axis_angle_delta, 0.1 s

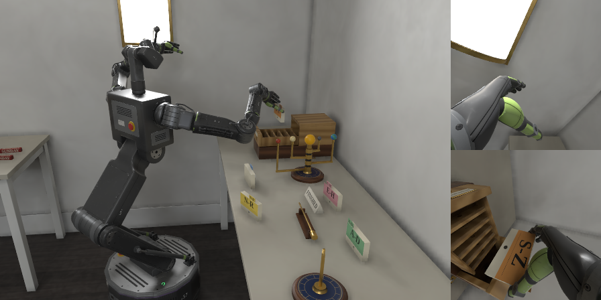R 673 -350 263, 62 -53 -58, 64 77 -2, 96, tips 16 -21 118, 21 115 118, 5 114 122, -12 109 120, -28 107 100. L 465 205 560, 84 -44 -33, -51 -84 -19, 96, tips 15 12 123, 21 -106 124, 4 -106 125, -13 -107 122, -28 -104 102. Base. Camera -967 -1428 803, 69 62 -37, 67 -75 -1

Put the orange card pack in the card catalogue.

right position: 2.9 -0.7 -3.7; rotation: 0.02 -0.14 -0.99 3.0; thumb: -0.1 1.1 0.3; index: 0.0 -1.1 0.4; middle: -0.1 -1.4 0.3; ring: 0.0 0.0 0.0
left position: 0.0 0.0 0.0
base: 0.0 0.0 0.0
